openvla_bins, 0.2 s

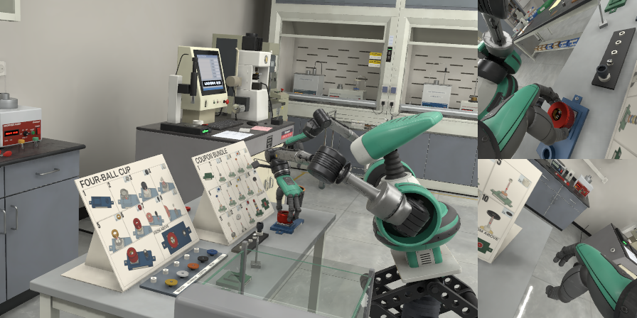R 212 17 2144, -8 98 20, -88 -16 45, 50, tips 15 14 125, 24 80 126, 6 80 126, -10 40 66, -21 39 60. L 164 197 1862, -7 98 21, -55 -21 81, 50, tips 13 -13 124, 24 -78 125, 6 -78 125, -10 -43 56, -22 -42 51. Base. Camera 612, 7 -98 -20

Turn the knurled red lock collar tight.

128 128 128 128 128 128 134 128 128 128 128 128 128 128 128 128 128 128 128 128 128 128 128 128 128 128 128 128 93 128 135 131 128 124 129 128 123 129 128 128 128 128 128 128 128 128 128
